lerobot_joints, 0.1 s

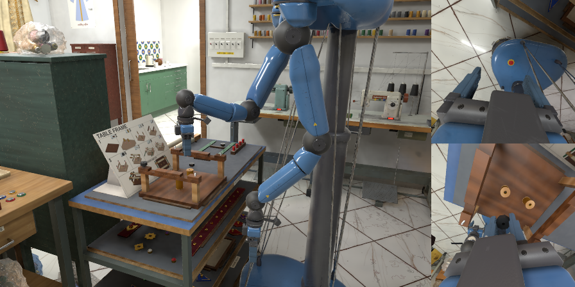R joints -38 24 87 0 -112 16, 470 85 984, 0 -1 -100, 38 -93 1, 28. L joints 1 -23 69 0 -46 -1, 176 216 623, 0 0 -100, 0 -100 0, 94. Torso joints 777. Base. Camera 154 1357 1436, 14 -94 -30, -99 -15 0
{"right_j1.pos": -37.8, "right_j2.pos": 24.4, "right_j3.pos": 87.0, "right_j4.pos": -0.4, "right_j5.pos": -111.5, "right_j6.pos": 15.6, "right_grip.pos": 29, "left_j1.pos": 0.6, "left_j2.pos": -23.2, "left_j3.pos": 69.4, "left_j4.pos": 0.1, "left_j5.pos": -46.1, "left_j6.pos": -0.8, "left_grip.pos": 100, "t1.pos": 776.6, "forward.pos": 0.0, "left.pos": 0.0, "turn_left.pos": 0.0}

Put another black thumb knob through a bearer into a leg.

{"right_j1.pos": -43.6, "right_j2.pos": 26.9, "right_j3.pos": 83.6, "right_j4.pos": 0.1, "right_j5.pos": -110.3, "right_j6.pos": 14.5, "right_grip.pos": 1, "left_j1.pos": 0.5, "left_j2.pos": -23.2, "left_j3.pos": 69.5, "left_j4.pos": 0.1, "left_j5.pos": -46.1, "left_j6.pos": -0.7, "left_grip.pos": 100, "t1.pos": 776.5, "forward.pos": 0.0, "left.pos": 0.1, "turn_left.pos": 0.0}
